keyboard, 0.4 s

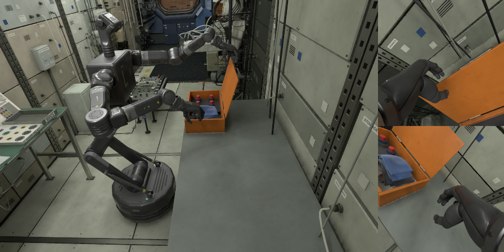R -14 606 980, 16 98 7, 92 -18 35, 34, tips 15 23 124, 24 71 125, 6 71 125, -10 40 66, -22 39 59. L 243 462 1433, 20 98 -1, -98 21 7, 40, tips 15 -19 124, 24 -74 125, 6 -74 125, -10 -40 66, -21 -39 60. Base. Camera 797, -4 55 84, 100 7 0

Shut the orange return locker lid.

L> a2 f8
